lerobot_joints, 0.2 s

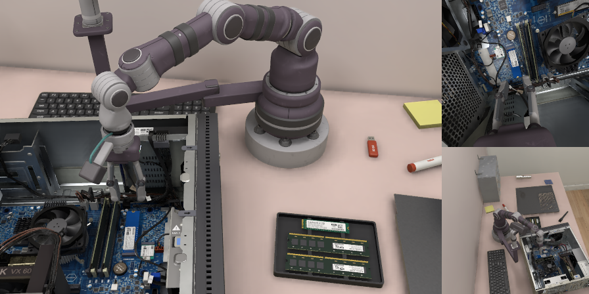R joints 60 59 1 49 2 70 127, 185 -319 106, 2 -3 -100, -15 -99 3, 27. Camera 699 -255 649, -73 12 -67, 17 98 -1
{"j1.pos": 60.2, "j2.pos": 58.7, "j3.pos": 1.3, "j4.pos": 49.4, "j5.pos": 2.4, "j6.pos": 69.8, "j7.pos": 126.7, "grip.pos": 30}

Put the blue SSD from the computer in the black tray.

{"j1.pos": 60.8, "j2.pos": 65.4, "j3.pos": 1.0, "j4.pos": 45.4, "j5.pos": 2.4, "j6.pos": 69.1, "j7.pos": 126.0, "grip.pos": 30}
